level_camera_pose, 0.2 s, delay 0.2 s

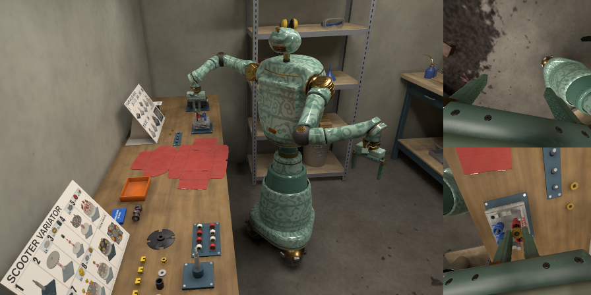R -185 693 1880, -1 100 -1, -100 -1 -5, 20. L 609 749 1176, 0 100 0, -61 0 79, 110. Base. Camera 832, -2 46 89, 100 4 0
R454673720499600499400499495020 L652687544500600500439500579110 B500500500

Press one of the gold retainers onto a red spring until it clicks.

R454677720499600499400499495000
